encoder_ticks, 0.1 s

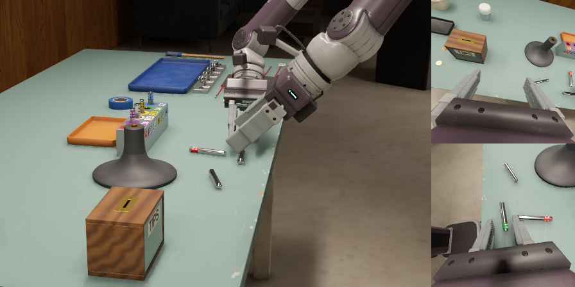R joints 1 55 17 69 -124 -55 -131, 550 -44 862, 0 67 -74, 100 0 1, 40. L joints 23 -5 64 81 -81 -18 -118, 536 313 980, 71 -4 -70, -5 -100 0, 94. Torso joints 690. Camera 482 1337 1296, 9 -95 -31, -100 -10 2
2055,2676,2244,2835,632,1425,556,40,2306,1996,2777,2966,1122,1841,711,94,690

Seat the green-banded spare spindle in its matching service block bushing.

2056,2681,2243,2831,631,1425,557,27,2306,1996,2777,2966,1122,1841,710,94,690
